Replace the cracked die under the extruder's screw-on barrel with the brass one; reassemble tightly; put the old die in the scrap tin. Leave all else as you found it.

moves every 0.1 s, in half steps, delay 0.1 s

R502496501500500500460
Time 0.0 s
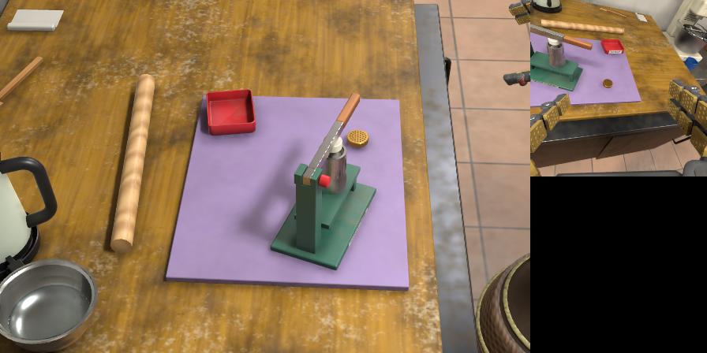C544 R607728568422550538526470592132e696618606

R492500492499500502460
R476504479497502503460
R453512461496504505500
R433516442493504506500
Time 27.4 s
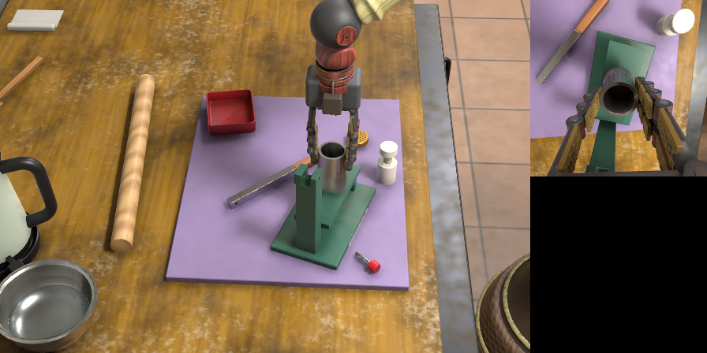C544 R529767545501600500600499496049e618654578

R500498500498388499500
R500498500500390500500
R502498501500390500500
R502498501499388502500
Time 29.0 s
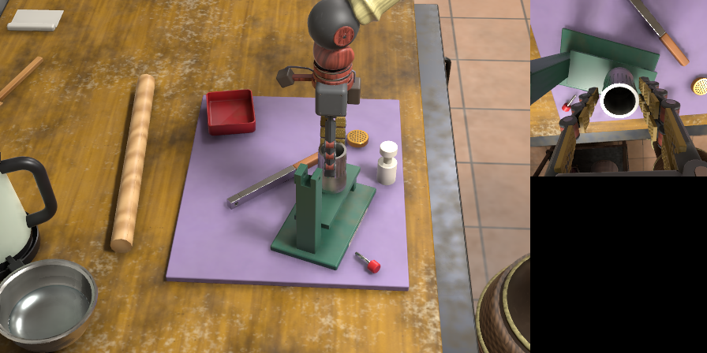C544 R529767544502600500523500597060e618654578

R503496503502612501500
R501496503500614500500
R503496503500614500500
R503496503500612500500
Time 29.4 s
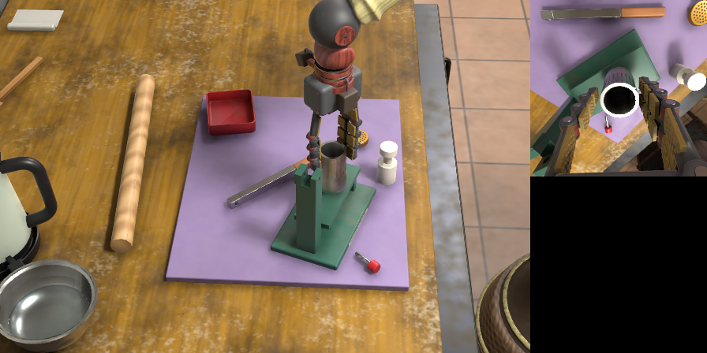C544 R529767545501600500587499550060e618654578

R504496502500612500500
R503496503500614500500
R503494503500614500500
R503496503501612498500
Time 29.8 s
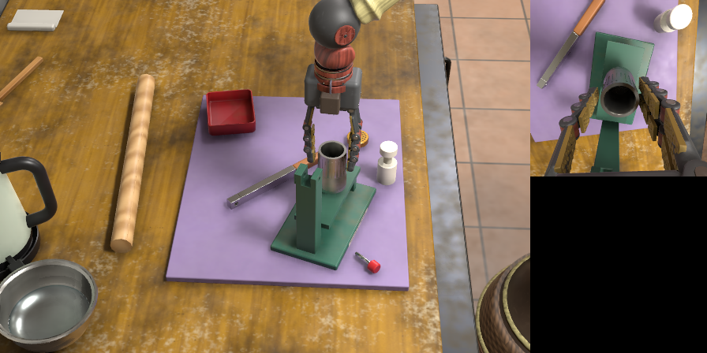C544 R529767545501600500595499470060e619653579

R504496502501612498500
R504496502500612500500
R504494502502614501500
R504494502500614500500
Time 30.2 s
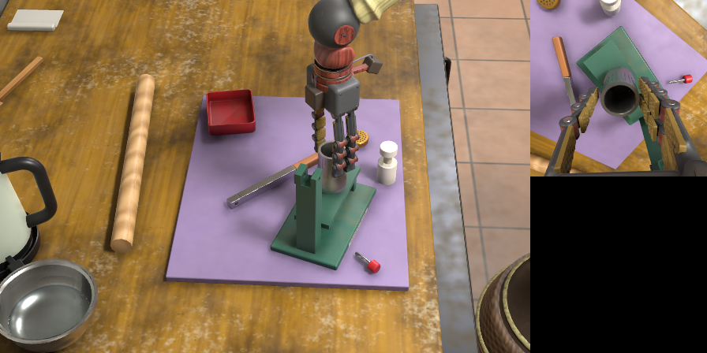C544 R529767545501600500551499414060e619653579

R504496502500612500500
R504498502500612500500
R504496500500614500500
R504496500500614500500
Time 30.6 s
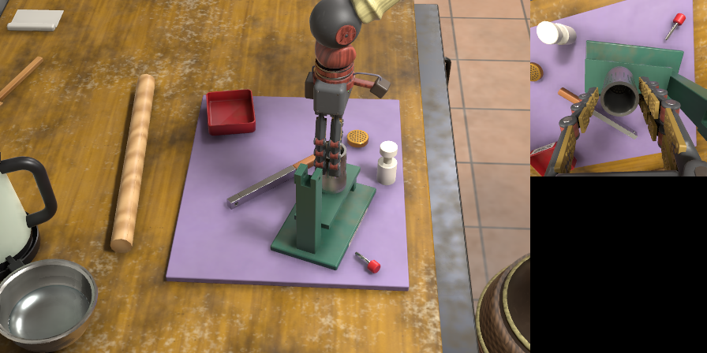C544 R529767545501600500462500408060e619653579

R502496501500612500500
R502496501500612500500
R502496501500612500500
R504496502500614500500
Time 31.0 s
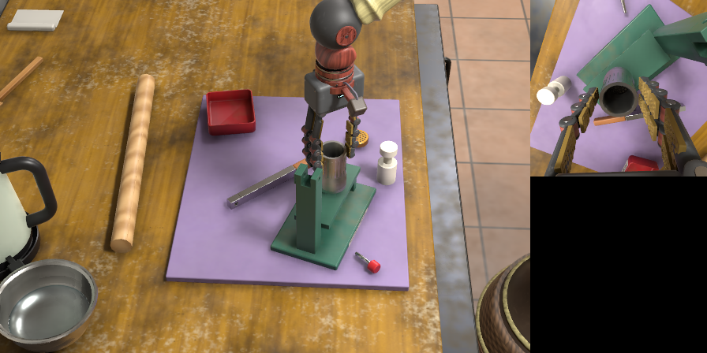C544 R529767545501600500406501466060e619653578

R504496502500614500500
R502496501500612500500
R501496503500608500500
R501496503500592500500
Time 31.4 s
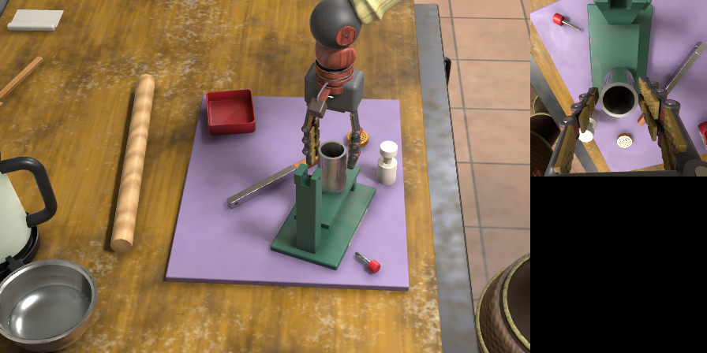C544 R529767544501600500411501546060e619653578

R501496503500570500478
R502496501500542500500
R504496502500518500500
hold
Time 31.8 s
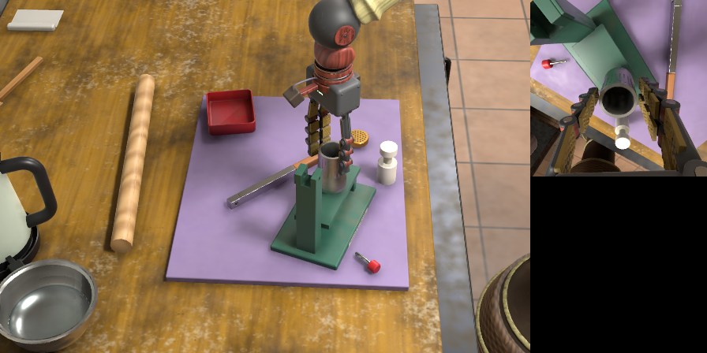C544 R529767545501600500447501585059e619654578

hold
R501496503500500500500
hold
hold
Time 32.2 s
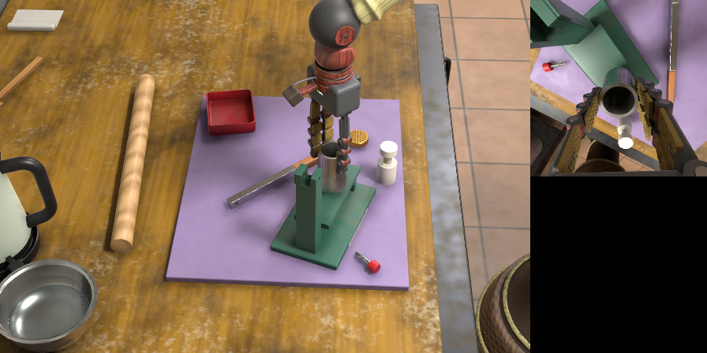C544 R529767544501600500449501586049e619654578

hold
R502496501500472500500
R502498501499442502500
R502498501499414502500
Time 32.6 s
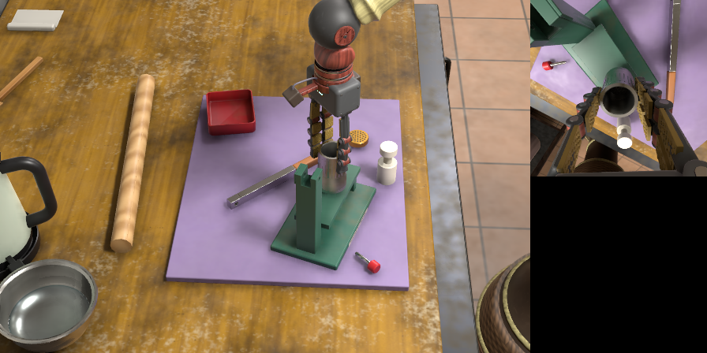C544 R529767544501600500447501585049e618654578

R502498501499396502500
R504498502499388502500
R504498502497386501500
R504498502497386501500
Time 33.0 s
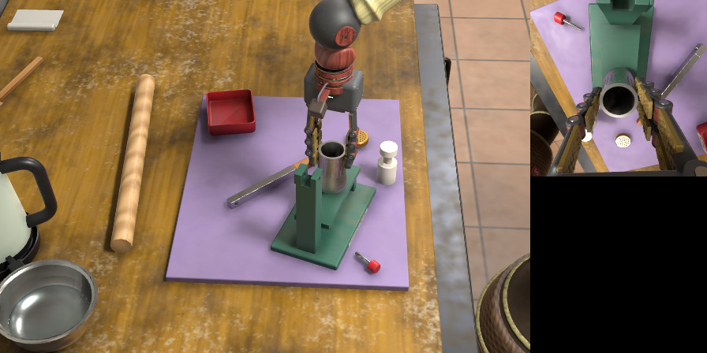C544 R529767544501600500403501525049e619654578

R504498502497386501500
R504498502499386502500
R504498502499386502500
R504498502497388501500
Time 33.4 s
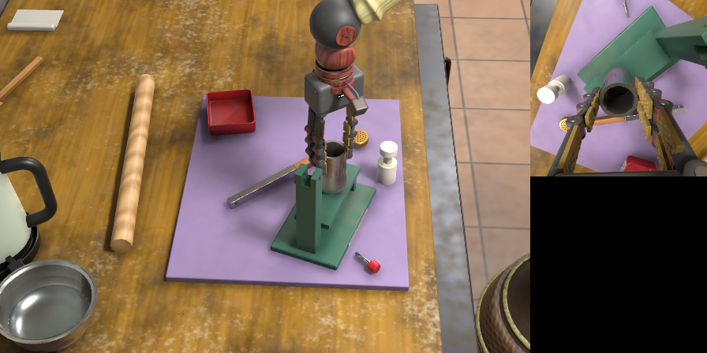C544 R529767544501600500411501454049e619654578

R501498503497388501500
R501498503497386501500
R501498503497386501500
R501498503497386501500
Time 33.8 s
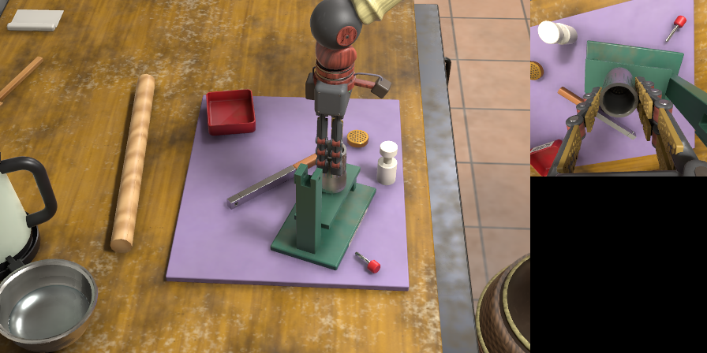C544 R529766545501600501484501401049e619654578

R501498503498388499500
R501498503496388498500
R501498503496386498500
R501498503496386498500
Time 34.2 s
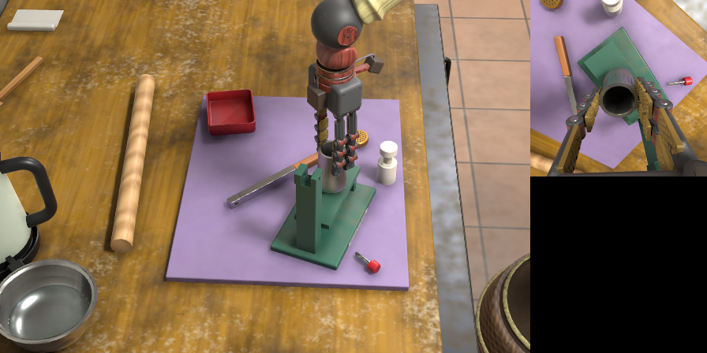C544 R529766545501600501562500421049e619653578

R501498503496386498500
R501498503499388497500
R502498501499388497500
R502498501499386497500
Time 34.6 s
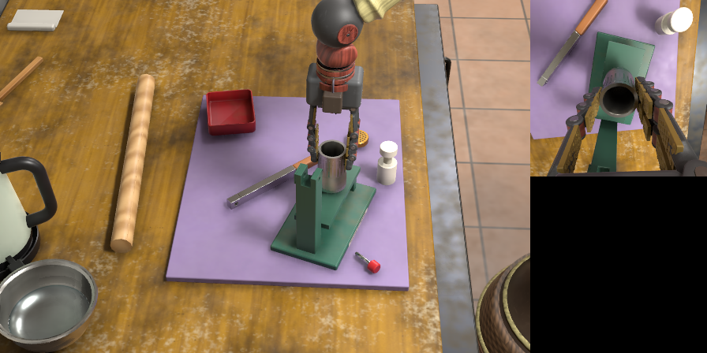C544 R529766545500600500600500493049e619653579

R502498501501386498500
R502498501501388498500
R502498501500388500500
R502498501500386500500
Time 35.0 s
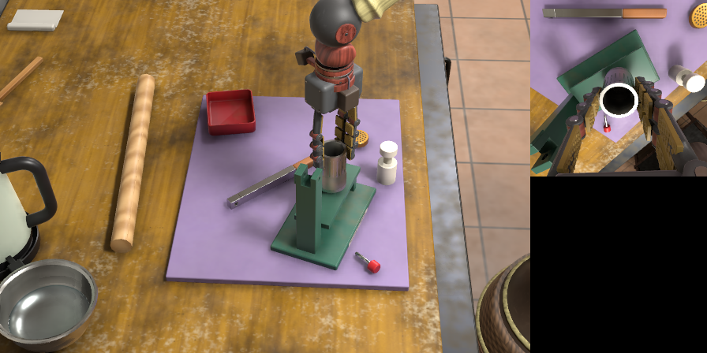C544 R529766545501600499573500569049e619653579

R502498501500388500500
R502498501500404500500
R502498501500428500511
R502498501500462500500
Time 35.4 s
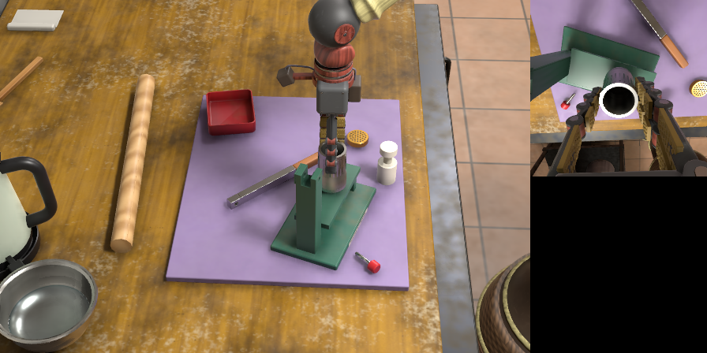C544 R529766545501600500503500600049e619654578

R502498501500490500500
R502498501500504500500
R502498501500512500500
R503496503500528500500
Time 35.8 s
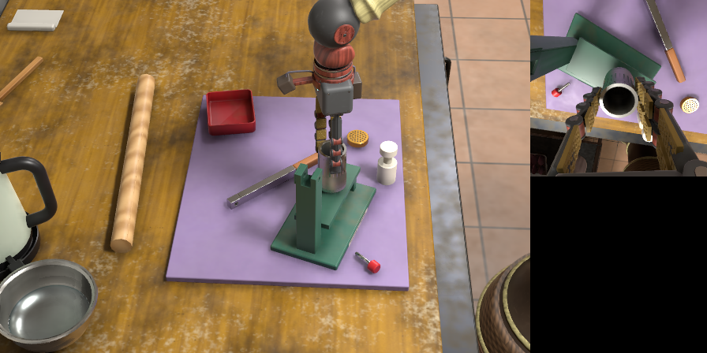C544 R529766544501600500487500599051e618654578

R505494504500550500500
R505494504500578500500
R503496503502600501500
R503496503502610501500
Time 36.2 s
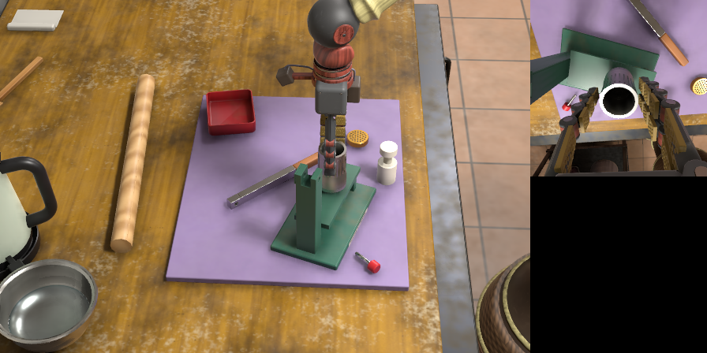C544 R529766545502600500522500597060e619654579

R504496502500614500500
R504496502500614500500
R503496503500614500500
R505496504500612500500
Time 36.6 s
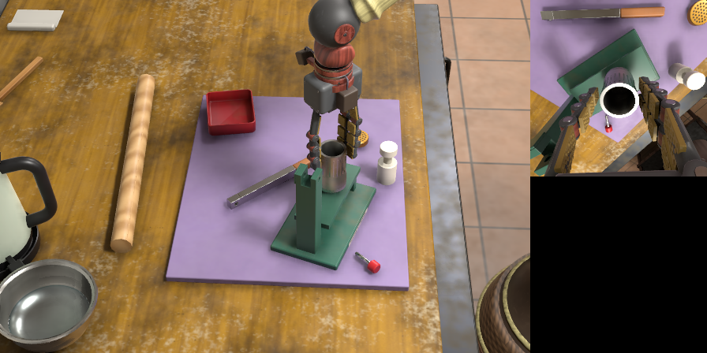C544 R529766545501600500587499550060e619653579

R506496502500612500500
R504496502500612500500
R504496502501614498500
R504496502501614498500
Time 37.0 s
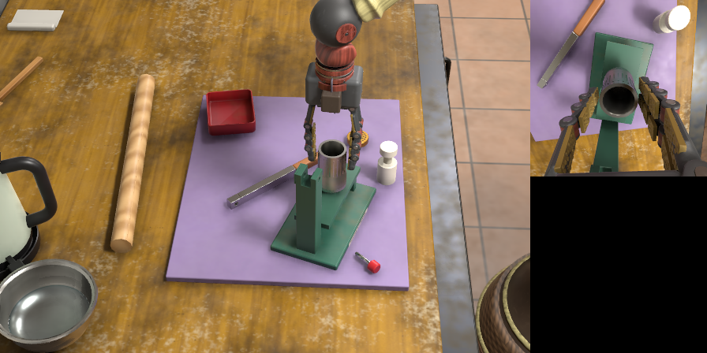C544 R529766545501600500595499470060e619653579

R504496502500612500500
R504496502502612501500
R504496502500614500500
R503496499500614500500
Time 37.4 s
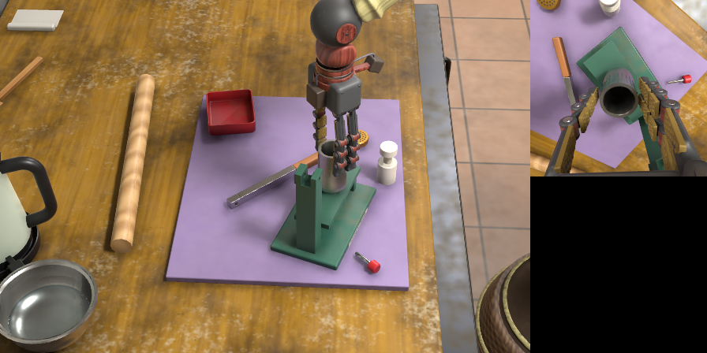C544 R529766545501600500552499414060e619653579

R502496501500612500500
R502496501500612500500
R504496502500612500500
R504496502500614500500
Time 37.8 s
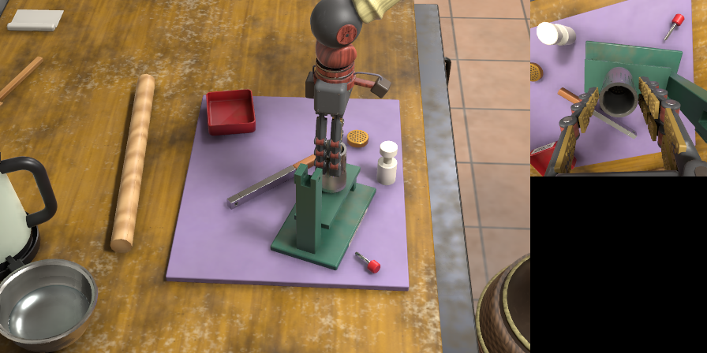C544 R529766545501600500462500408060e619653578

R502496501500614500500
R502496501500612500500
R502496501500612500500
R502494501500612500500
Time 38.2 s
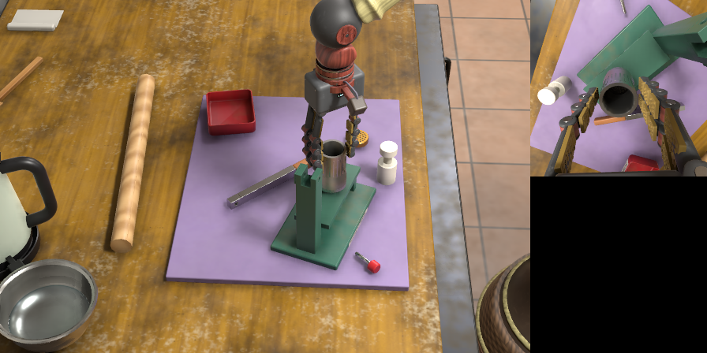C544 R529766544501600500406501466060e619653578

R501494503500614500500
R503496503500614500500
R503496503500610500500
R502496501500592500500
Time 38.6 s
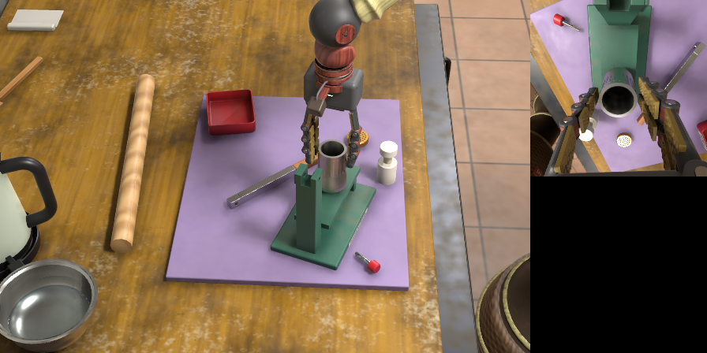C544 R529766544501600500411501547060e619653578

R502496501500568500478
R504496502500540500500
R503496503500518500500
R503496503500506500500
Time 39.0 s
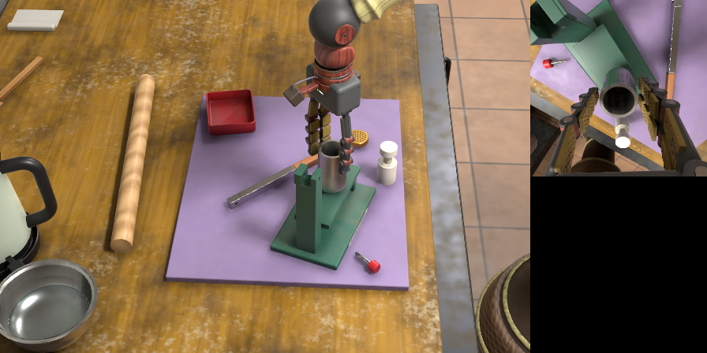C544 R529766544501600500447501585060e619653578

hold
hold
hold
hold
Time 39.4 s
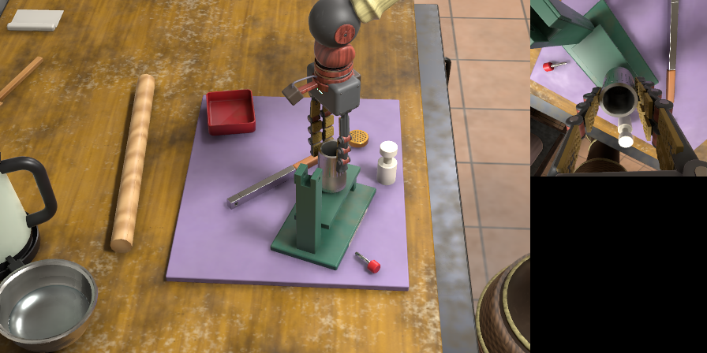C544 R529766545501600500449501586049e619653578

hold
hold
hold
R504494502
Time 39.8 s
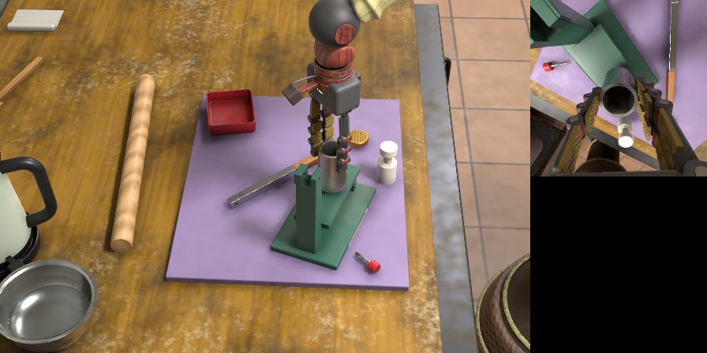C544 R529766545501600500449501586049e619653578

hold
hold
R504494502500472500500
R504494502499442502500
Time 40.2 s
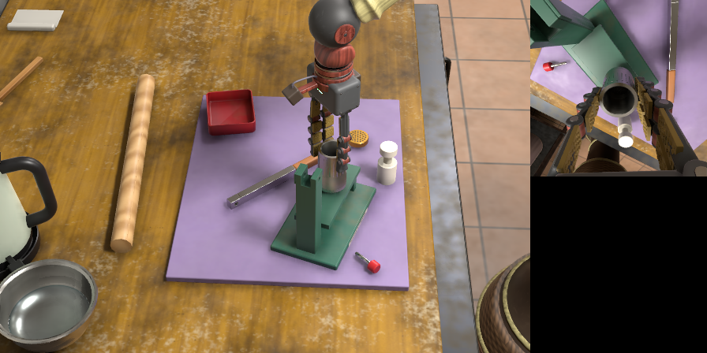C544 R529766545501600500449501586048e619653578

R504494502499414502500
R504494502499398502500
R504494502500390500500
R504494502500386500500
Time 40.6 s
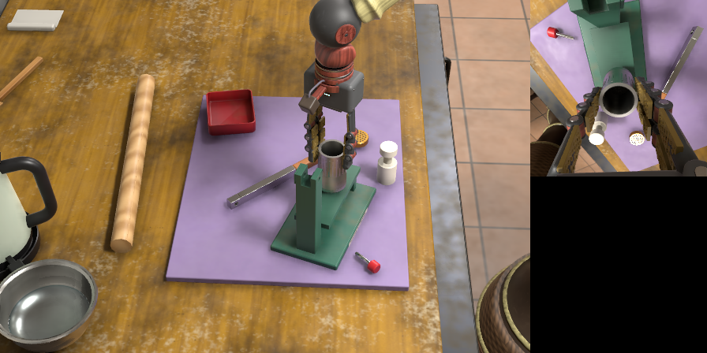C544 R529766544501600500415501553048e619653578

R504494502500386500500
R504494502498386499500
R504492502498388499500
R504492502498388499500
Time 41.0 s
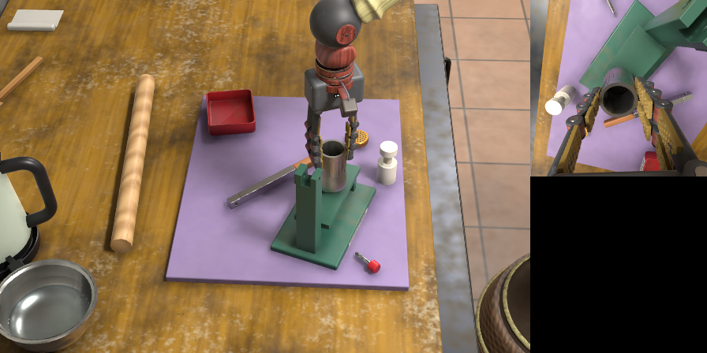C544 R529766544501600500407501464048e619653578

R504492502498386499500
R504492502498386499500
R503492503497388501500
R503492503497388501500
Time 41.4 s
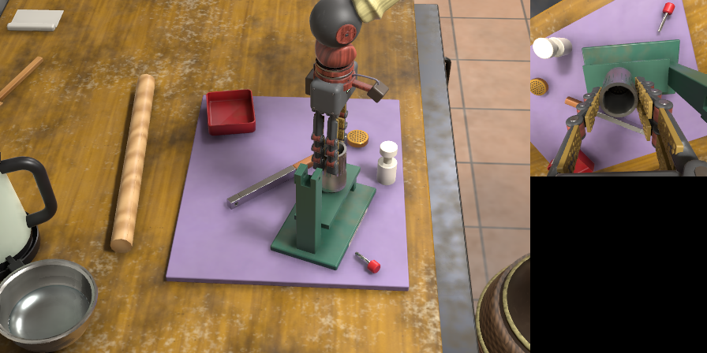C544 R529766545501600500464501407048e619653578

R503492503497386501500
R503490503497386501500
R503490503498386499500
R503490503498388499500
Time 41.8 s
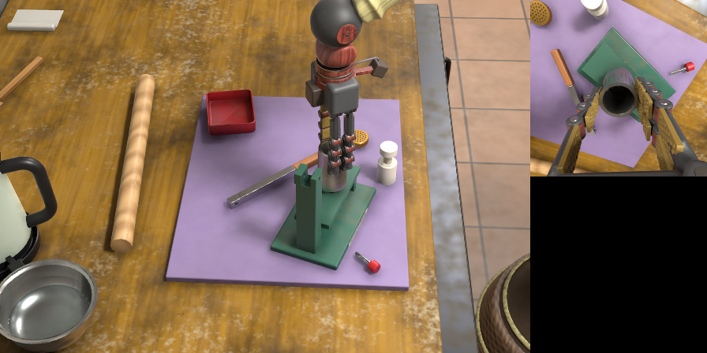C544 R529766545501600501545500410048e620653578

R503490503498388499500
R503490503498386499500
R503488503498386499500
R504488502498388499500
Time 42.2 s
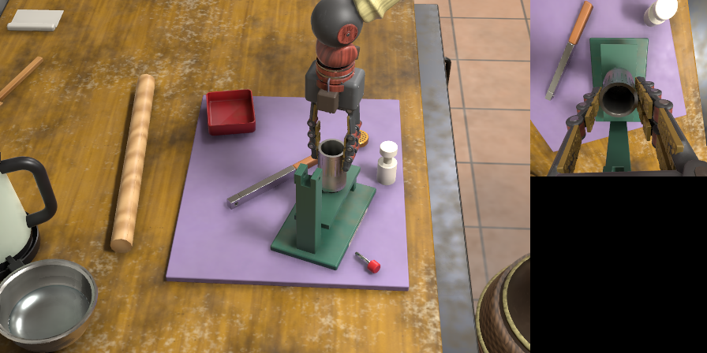C544 R529766545500600501596500472048e620652579

R504488502499388497500
R504488502499386497500
R504488502499386497500
R504488502499386497500
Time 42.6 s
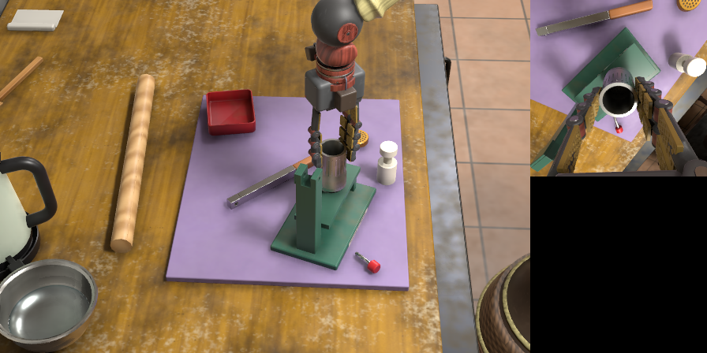C544 R529766545500600500585500552048e620652579

R502486501500388500500
R502492501500390500500
R502494501500406500500
R502494501500426500500
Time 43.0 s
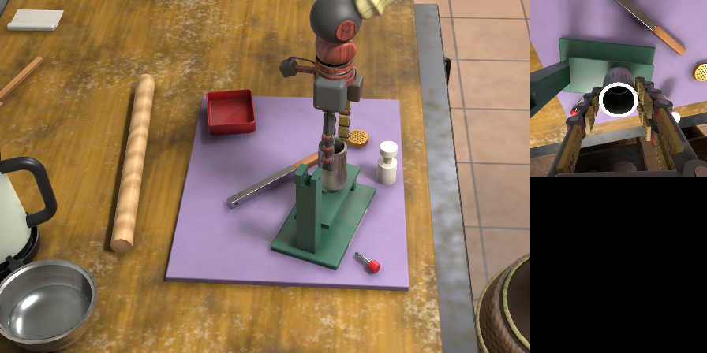C544 R529764545501600500529500596048e620653579

R502492501499458502500
hold
R505492504498498499500
hold
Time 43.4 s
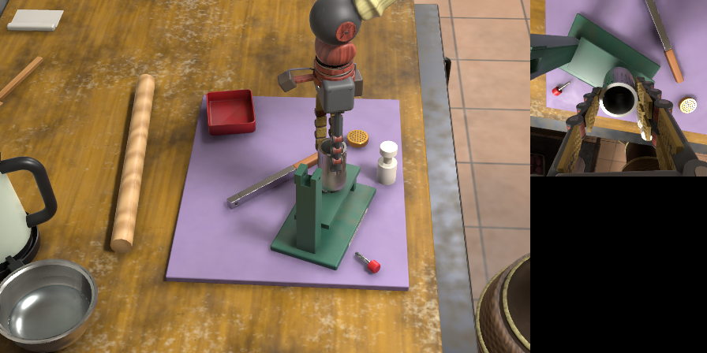C544 R529765544501600500485500599048e620653579

R501492503500500500500
R502490501
R504474502
R508458501
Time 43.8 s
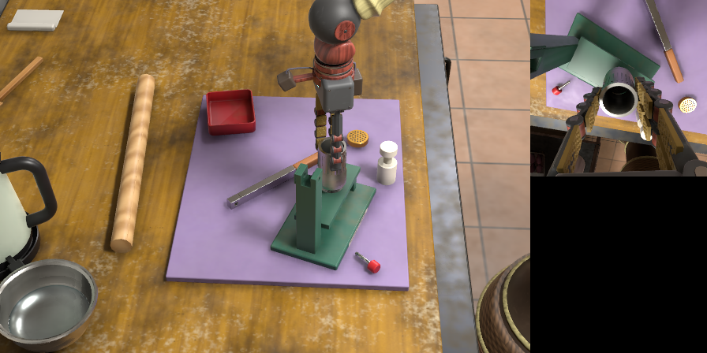C544 R529764545501600500485500599048e620653579

R519452495499502502500
R538458487500504500500
R567472474500508500500
R590488461500512500500
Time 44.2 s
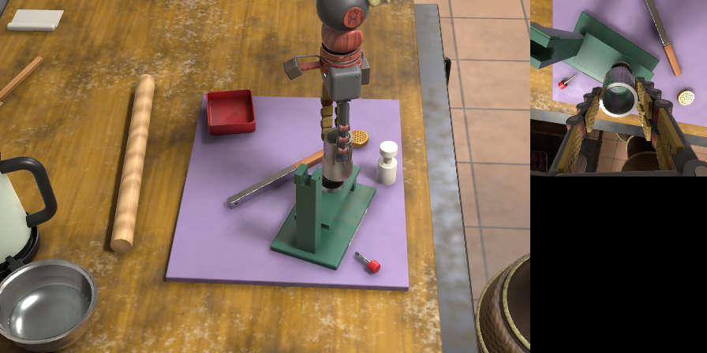C544 R533757543501600500486500599048e624648579

R592518460500512500500
R577546467501512498500
R552580478499514497500
R529596488499516497500
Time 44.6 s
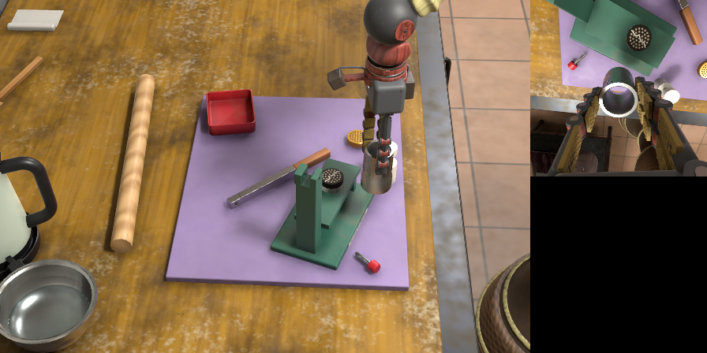C544 R550761535500600500495500600048e634642576

R515590495498512499500
R508570501500508500500
R507540503
R506516502
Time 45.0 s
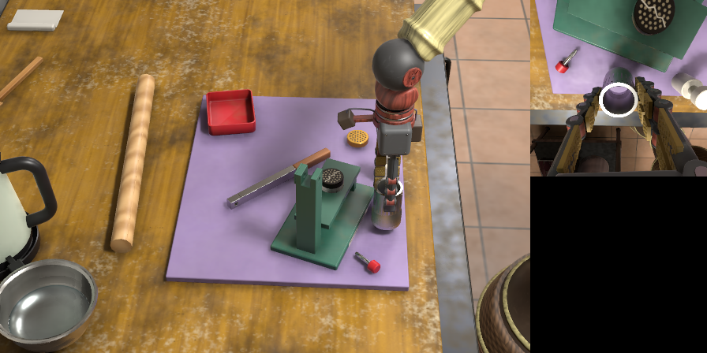C544 R554781533501600500504500600048e629649573

R502502501
hold
hold
R501498503500500500513
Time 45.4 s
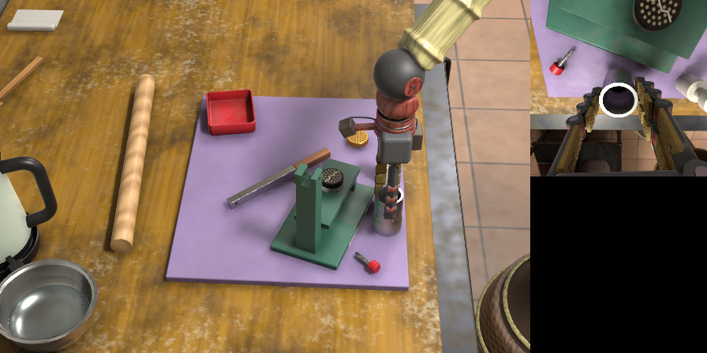C544 R554784533501600500504500600048e628651572

hold
hold
hold
hold
hold
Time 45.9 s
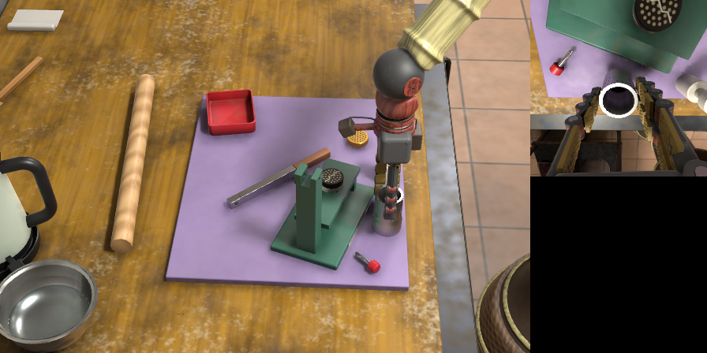C544 R554784533501600500504500600053e628651572

hold
hold
hold
hold
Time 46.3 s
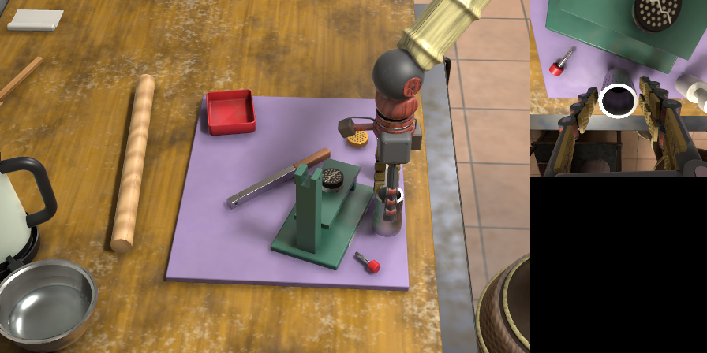C544 R554784533501600500504500600062e628651572

R504480502
R504458502499500502500
R499434502500502506500
R495426507502504512497
R480432511503508519497
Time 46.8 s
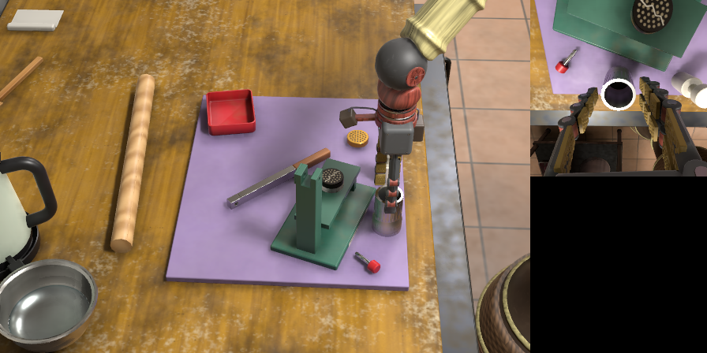C544 R554778533499600500504500600062e631647573

R464448520503510525497
R445470529503510529500
R431486536505512530497
R428498537505512530500
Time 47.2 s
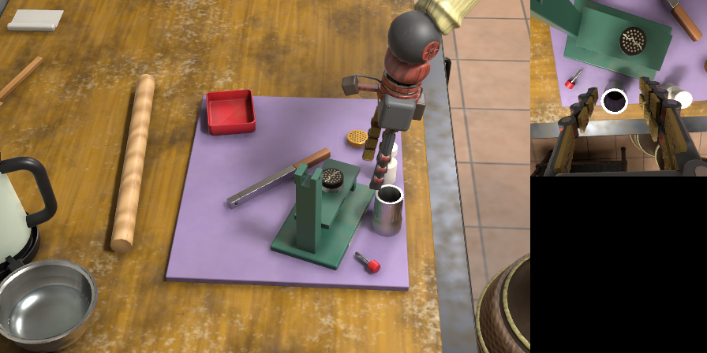C544 R546767537483598502511499599060e637641576

R434506533505512530500e482512497
R455514525503508523500
R472514515500504515500
R490510509
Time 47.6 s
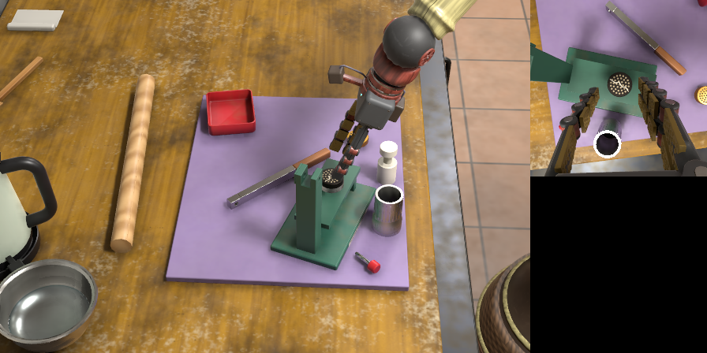C544 R534768543466594507518499598059e635643577

hold
hold
hold
R502512501
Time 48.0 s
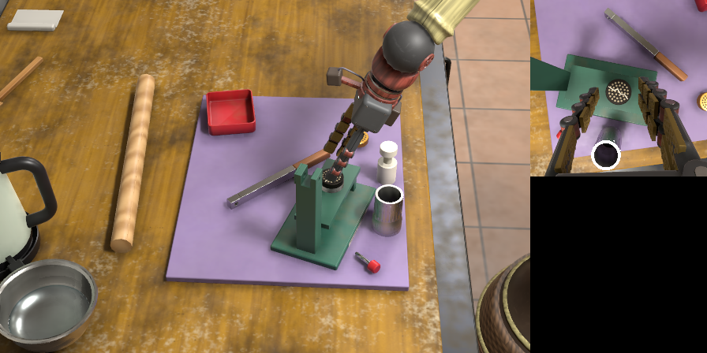C544 R531770545462592507519500598059e634644577

R500526500
R502532501
R502524501501500503474
R503512503
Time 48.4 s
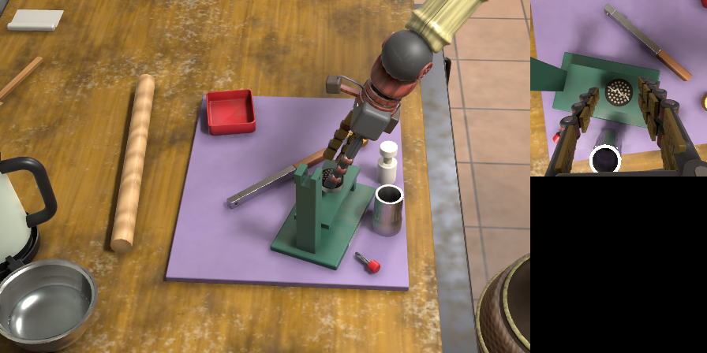C544 R531775544462592508519500598059e632646576

R504502502
hold
R504498502
hold
